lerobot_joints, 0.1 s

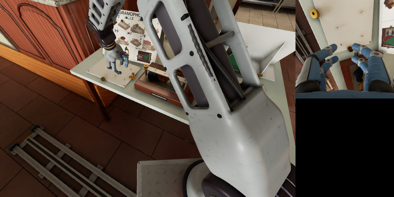R joints -33 43 86 -17 46 84, 886 315 98, 19 -13 -97, 75 -62 23, 36, tips 19 -26 147, 18 26 146, -18 26 146, -18 -26 147. Torso joints 339. Base. Head -3 53. Camera 310 187 554, 61 -3 -79, -4 -100 0
{"j1.pos": -33.1, "j2.pos": 43.4, "j3.pos": 86.2, "j4.pos": -16.9, "j5.pos": 46.3, "j6.pos": 83.7, "grip.pos": 29, "thumb_x.pos": 18.6, "thumb_y.pos": -26.0, "thumb_z.pos": 146.7, "index_x.pos": 18.4, "index_y.pos": 26.0, "index_z.pos": 146.5, "middle_x.pos": -18.4, "middle_y.pos": 26.1, "middle_z.pos": 146.3, "ring_x.pos": -18.4, "ring_y.pos": -26.0, "ring_z.pos": 146.6, "t1.pos": 338.7, "forward.pos": 0.0, "left.pos": 0.0, "turn_left.pos": 0.0, "pan.pos": -2.5, "tilt.pos": 52.6}

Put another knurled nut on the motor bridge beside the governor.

{"j1.pos": -35.5, "j2.pos": 45.9, "j3.pos": 83.2, "j4.pos": -20.0, "j5.pos": 48.2, "j6.pos": 71.8, "grip.pos": 29, "thumb_x.pos": 18.6, "thumb_y.pos": -26.0, "thumb_z.pos": 146.7, "index_x.pos": 18.4, "index_y.pos": 26.3, "index_z.pos": 146.4, "middle_x.pos": -18.4, "middle_y.pos": 26.3, "middle_z.pos": 146.2, "ring_x.pos": -18.4, "ring_y.pos": -26.1, "ring_z.pos": 146.6, "t1.pos": 338.7, "forward.pos": 0.0, "left.pos": 0.1, "turn_left.pos": 0.0, "pan.pos": -2.5, "tilt.pos": 52.6}
